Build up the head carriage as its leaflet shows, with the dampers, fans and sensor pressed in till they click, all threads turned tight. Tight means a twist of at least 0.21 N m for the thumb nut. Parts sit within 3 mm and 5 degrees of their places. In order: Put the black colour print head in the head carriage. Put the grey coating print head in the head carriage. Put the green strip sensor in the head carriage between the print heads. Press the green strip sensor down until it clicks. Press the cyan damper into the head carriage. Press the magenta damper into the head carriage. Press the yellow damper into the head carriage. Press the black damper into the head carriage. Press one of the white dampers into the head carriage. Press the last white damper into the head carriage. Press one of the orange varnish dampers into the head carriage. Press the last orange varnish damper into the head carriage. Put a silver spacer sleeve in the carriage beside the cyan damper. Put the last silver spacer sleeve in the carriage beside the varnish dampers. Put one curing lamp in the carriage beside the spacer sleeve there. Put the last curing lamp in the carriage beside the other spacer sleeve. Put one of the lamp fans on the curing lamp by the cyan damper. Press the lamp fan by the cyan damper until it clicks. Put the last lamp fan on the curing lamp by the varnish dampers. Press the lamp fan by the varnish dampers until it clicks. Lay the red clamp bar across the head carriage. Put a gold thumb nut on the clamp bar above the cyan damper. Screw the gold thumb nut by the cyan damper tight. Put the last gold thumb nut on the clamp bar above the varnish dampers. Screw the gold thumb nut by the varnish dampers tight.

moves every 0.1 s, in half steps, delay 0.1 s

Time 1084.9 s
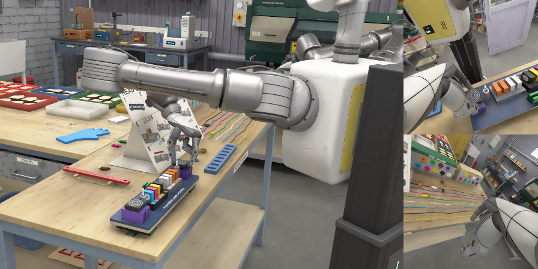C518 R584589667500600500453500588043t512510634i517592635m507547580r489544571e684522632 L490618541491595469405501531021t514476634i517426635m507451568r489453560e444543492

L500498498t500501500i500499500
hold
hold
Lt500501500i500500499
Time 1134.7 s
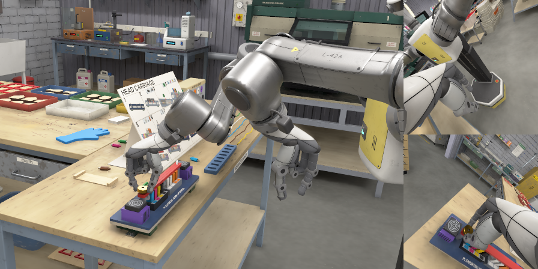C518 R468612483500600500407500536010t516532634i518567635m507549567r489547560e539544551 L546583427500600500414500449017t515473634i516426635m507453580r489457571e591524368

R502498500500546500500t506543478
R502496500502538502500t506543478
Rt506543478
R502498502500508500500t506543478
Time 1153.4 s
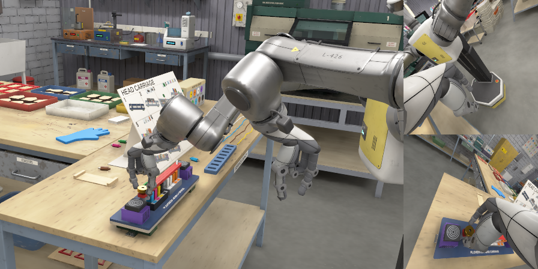C518 R468612483500600500429500570025t514522634i517580635m507547573r489545565e544550534 L546583427500600500414500449017t515473634i516426635m507453580r489457571e591524369

Ri499501500m499500506r500499505
Rt500501500i499498500m499500505
Rm500500503r500500502
Ri500499500m500500502
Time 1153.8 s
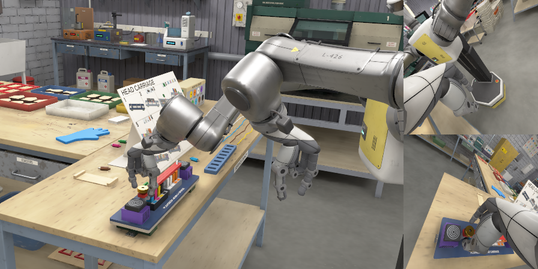C518 R468612482500600500428500570027t514521634i516581635m507547579r489544571e544550534 L546583427500600500414500449017t515473634i516426635m507453580r489457571e591524368

hold
R504496504
R504486506
R505472510
R520466531e484456539
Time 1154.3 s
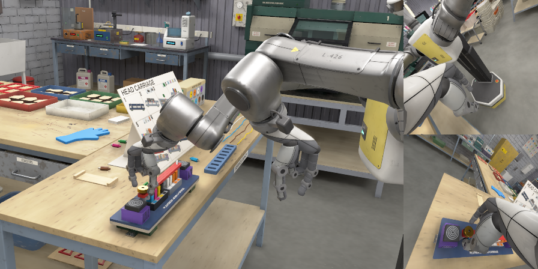C518 R468610483500600500428500570027t514521634i516581635m507547580r489544571e543549536 L546583427500600500414500449017t515473634i516426635m507453580r489457571e591524368

R539472560e473440585
R557482589500502498500e472446617
R568488606e477462629
R570492614e487468631
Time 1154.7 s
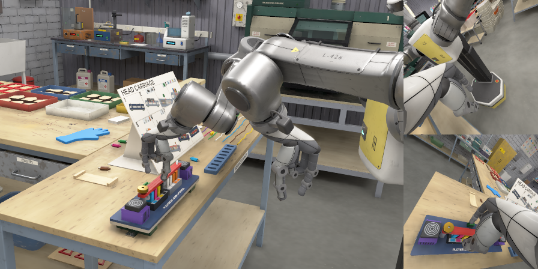C518 R478606499499600500429499570027t514521634i516581635m507547580r489544571e538537560 L546583427500600500414500449017t515473634i516426635m507453580r489457571e591524368

R570496616e497474628
R570498614e506480620
R570498616e514484619
R566500618e522486617
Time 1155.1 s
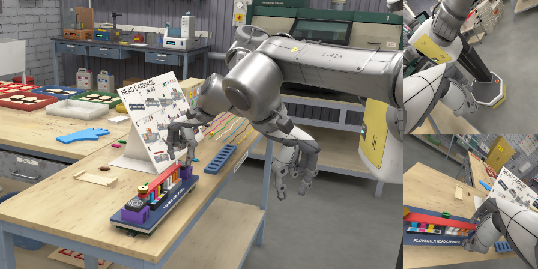C518 R492605522499600500429499570027t514521634i516581635m507547580r489544571e539532587 L546583427500600500414500449017t515473634i516426635m507453580r489457571e591524368

R562500619e530486616
R560502621e536490610
R558504623e544494612
R551504625e554496615
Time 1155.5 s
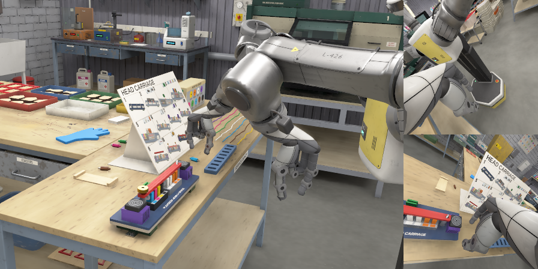C518 R505606547499600500429500570027t514521634i516581635m507547580r489544571e547529611 L546583427500600500414500449017t515473634i516426635m507453580r489457571e591524368

R547504625e562498611
R541506628e572498608
R537504628
R531506630
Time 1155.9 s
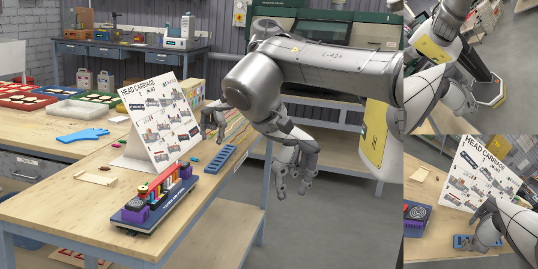C518 R513607573500600500429500570027t514521634i516581635m507547580r489544571e563529635 L546583427500600500414500449017t515473634i516426635m507453580r489457571e591524368

R525506632
R519508631
R513506631
R505506632
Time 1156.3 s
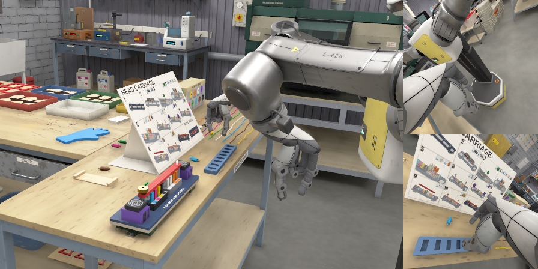C518 R517608600500600500429501570027t514521634i516581635m507547580r489544571e584530653 L546583427500600500414500449017t515473634i516426635m507453580r489457571e591524368

R499508630
R493510630e580500536
R487510629e567496526
R483510629e555498519
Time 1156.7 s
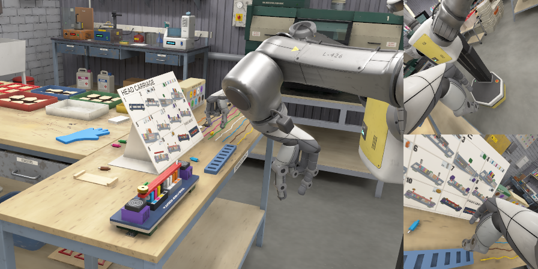C518 R516611628501600500429501570027t514521634i516581635m507547580r489544571e602530661 L546583427500600500414500449017t515473634i516426635m507453580r489457571e591524368

R477510627e541504514
R473512627e528506509
R469512625e510508505
R465514622e498510502
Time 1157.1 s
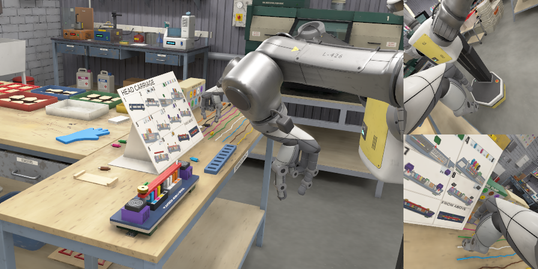C518 R511613655501600500429501570027t514521634i516581635m507547580r489544571e609531663 L546583428500600500414500449017t515473634i516426635m507453580r489457571e591524368

R461514622e486514499
R458516620e474520497
R456518620e460522492
R454520618e449524487
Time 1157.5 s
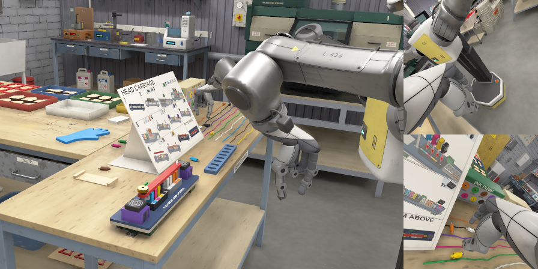C518 R502617681501600499429501570027t514521634i516581635m507547580r489544571e605534663 L546583428500600500414500449017t515473634i516426635m507453580r489457571e591524368

R452524614
R454530606
R459536596
R470538567
